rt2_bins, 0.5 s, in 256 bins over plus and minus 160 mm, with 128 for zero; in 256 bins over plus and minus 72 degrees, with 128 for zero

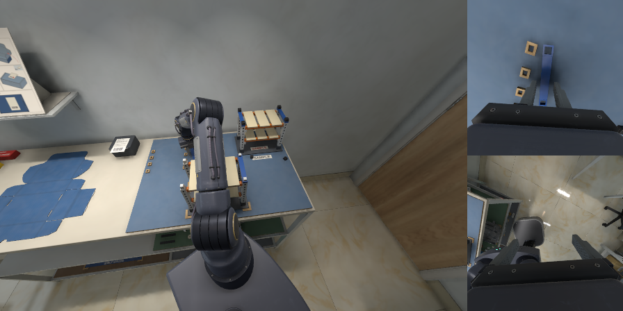R 390 -295 396, 0 0 -100, 0 -100 0, 110. L 205 709 39, 0 0 -100, 96 -28 0, 35. Base. Head 53 49. Camera 19 64 725, 40 52 -75, 80 -61 0

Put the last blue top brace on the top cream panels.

0 128 128 128 128 128 128 0 128 128 120 128 128 128 255 128 128 128 128 128
